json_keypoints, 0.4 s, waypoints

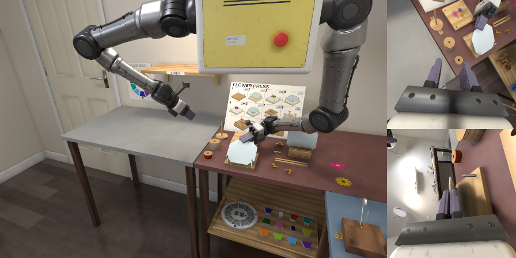R 293 12 80, -51 81 -29, 40 -8 -91, 2. L 242 266 228, 45 -54 -71, -77 -64 0, 40. Base. Camera -744 14 633, 88 21 -43, 21 -98 -5
{"right": {"points": [354.9, -84.3, 115.5, 288.9, 13.3, 90.3, 297.8, 11.6, 70.0]}, "left": {"points": [187.8, 330.5, 312.9, 219.4, 246.6, 227.8, 265.1, 285.0, 227.9]}, "base": [0.0, 0.0, 0.000]}

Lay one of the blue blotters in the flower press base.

{"right": {"points": [354.9, -84.2, 110.3, 282.7, 14.5, 98.9, 304.1, 10.4, 50.6]}, "left": {"points": [187.5, 330.7, 312.6, 219.1, 246.6, 227.7, 265.0, 284.8, 227.8]}, "base": [0.1, -0.1, -0.001]}
